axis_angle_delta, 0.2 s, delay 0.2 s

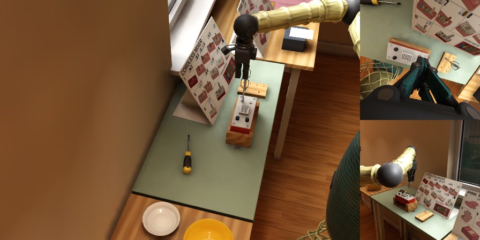R 630 -348 258, -1 0 -100, 15 -99 0, 0. Base. Camera 286 888 1393, 31 -60 -74, -91 -42 -4

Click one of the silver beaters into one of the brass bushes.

position: 0.1 -0.2 0.3; rotation: 0.11 -0.99 0.04 0.3; gripper: 0.0
base: 0.0 0.0 0.0
